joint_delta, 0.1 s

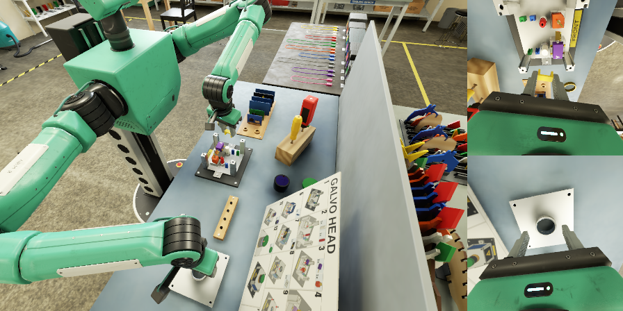R joints 102 77 -107 105 -89 84 -62, 516 -484 47, 0 1 -100, -100 0 0, 70. L joints 115 6 -105 107 -70 85 -10, 439 -39 126, 3 22 -97, -97 24 2, 31. Torso joints 567. Base. Camera 669 -586 666, -24 61 -75, 94 33 -3

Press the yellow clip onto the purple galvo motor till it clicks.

R498499499500499498501500 L509454499486536500631469 T502 B500500500
